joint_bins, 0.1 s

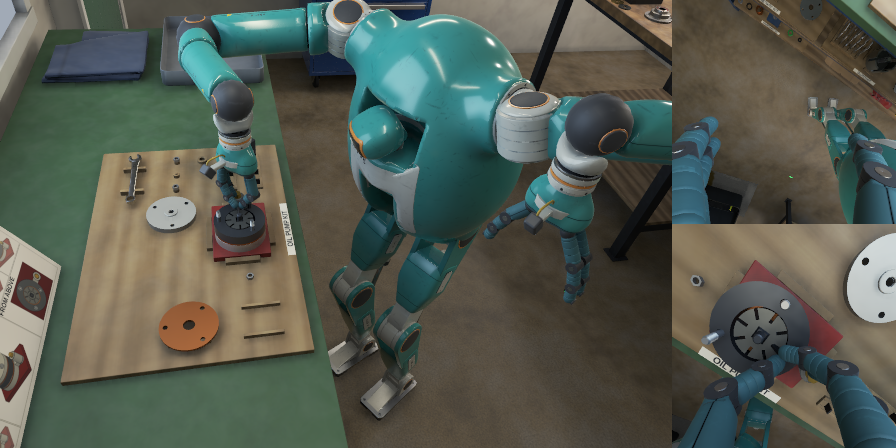R joints 81 55 -61 116 86 -94 155, 405 -132 88, 0 1 -100, 21 -98 -1, 8, tips 0 -8 145, 12 3 144, -12 32 146. L joints 95 129 -61 134 -57 96 -59, 233 399 265, 1 0 -100, 0 -100 0, 126, tips 0 75 145, 12 -74 147, -12 -74 147. Torso joints 471. Base. Camera 825 577 822, -51 -51 -69, -75 65 7

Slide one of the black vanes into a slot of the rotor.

128 128 128 128 128 128 128 0 128 128 128 128 128 128 128 128 128 128 128 128 128 128 128 128 255 128 128 128 128 128 128 128 128 128 128 128 128 128
